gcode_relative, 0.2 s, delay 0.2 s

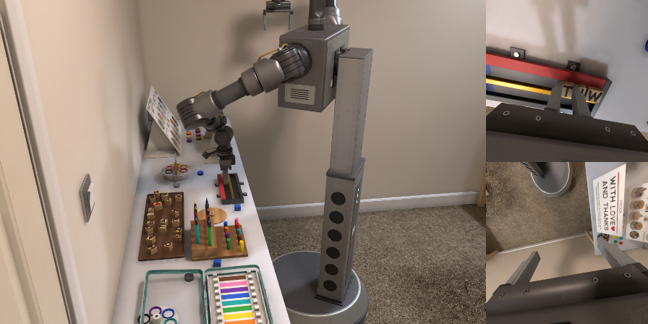R 343 -352 1389, 0 0 -100, 84 54 0, 110. L 372 167 808, 0 0 -100, 54 -84 0, 19. Base. Camera -449 1698 1706, 39 -82 -42, -90 -43 -1

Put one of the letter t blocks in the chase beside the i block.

T2 G91 G1 X0.3 Y-0.1 Z-0.1 A0.0 B0.0 C0.0 S28.7
